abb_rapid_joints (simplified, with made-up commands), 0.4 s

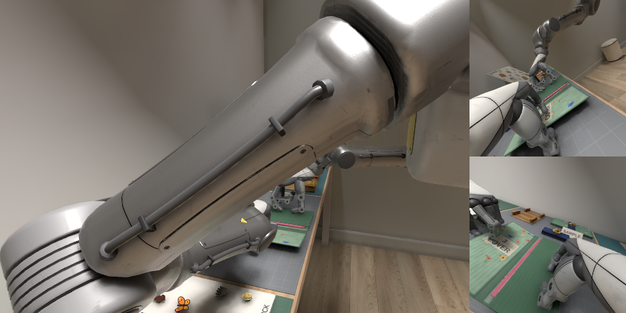R joints -7 45 -27 127 32 -51 34, 450 -236 12, -5 34 -94, 97 24 4, 12, tips 17 31 122, 18 72 124, 7 47 80, -11 44 71. L joints 43 41 -89 115 18 -23 30, 432 -52 20, 6 -30 -95, -18 93 -31, 19, tips 16 -26 122, 17 -76 124, 7 -47 80, -11 -43 71. Torso joints 784. Camera 97 542 426, 55 -79 -27, -83 -56 -4
T_ROB_R: MoveAbsJ [-7.1,45.3,-27.2,126.8,32.0,-50.9,34.4], v10, fine, tool0;
T_ROB_R: g_MoveTo 11.7;
T_ROB_R: Set_thumb [16.5,31.3,122.0];
T_ROB_R: Set_index [17.7,71.7,124.2];
T_ROB_R: Set_middle [7.0,46.9,79.8];
T_ROB_R: Set_ring [-10.9,43.6,71.0];
T_ROB_L: MoveAbsJ [43.4,40.8,-88.7,115.4,18.1,-22.7,30.4], v10, fine, tool0;
T_ROB_L: g_MoveTo 18.8;
T_ROB_L: Set_thumb [15.6,-26.1,122.4];
T_ROB_L: Set_index [17.1,-75.5,123.8];
T_ROB_L: Set_middle [7.0,-46.7,80.3];
T_ROB_L: Set_ring [-10.8,-43.3,71.4];
Set_torso [783.6];

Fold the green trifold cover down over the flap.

T_ROB_R: MoveAbsJ [-7.4,45.1,-27.5,126.2,31.9,-50.3,34.0], v10, fine, tool0;
T_ROB_R: g_MoveTo 24.9;
T_ROB_R: Set_thumb [14.6,19.4,125.8];
T_ROB_R: Set_index [17.1,74.1,125.4];
T_ROB_R: Set_middle [7.0,46.9,79.9];
T_ROB_R: Set_ring [-10.9,43.6,71.1];
T_ROB_L: MoveAbsJ [43.6,38.0,-88.5,113.3,18.2,-23.6,30.5], v50, fine, tool0;
T_ROB_L: Set_thumb [15.4,-25.9,122.4];
T_ROB_L: Set_index [16.9,-75.5,123.8];
T_ROB_L: Set_middle [7.0,-46.7,80.4];
T_ROB_L: Set_ring [-10.8,-43.6,71.8];
